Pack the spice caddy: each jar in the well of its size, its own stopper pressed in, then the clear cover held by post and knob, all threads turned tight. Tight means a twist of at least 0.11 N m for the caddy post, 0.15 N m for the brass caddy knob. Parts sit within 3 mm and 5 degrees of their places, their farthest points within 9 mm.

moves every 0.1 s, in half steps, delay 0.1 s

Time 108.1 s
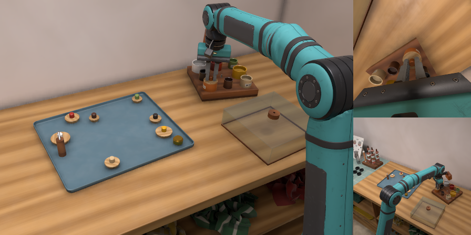C537 R538672541500600500401500511015

R501498497
R501498497500500500500
hold
R503494496
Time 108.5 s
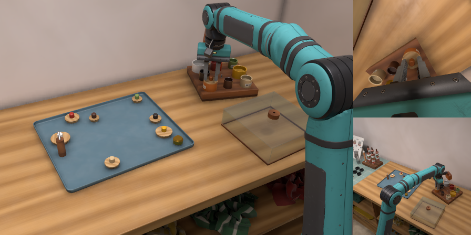C537 R538672541500600500401500511027

R503476496
R500452496
R492436488
R477434476500500500504
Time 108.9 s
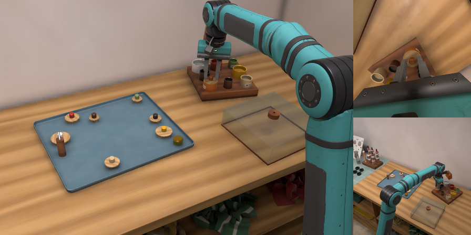C537 R538668541500600500401500511028

R449448452
R422462429
R402476411
R393484402
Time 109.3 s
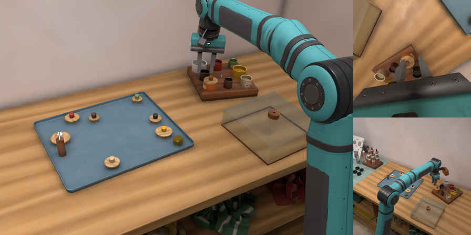C537 R529661534500600500401500511032

R392490400
R392496400
R392502400
R392512400
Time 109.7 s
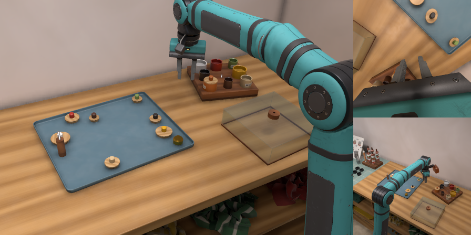C537 R512659518501600500401501511032

R395528403
R403542410
R427556429
R450562453
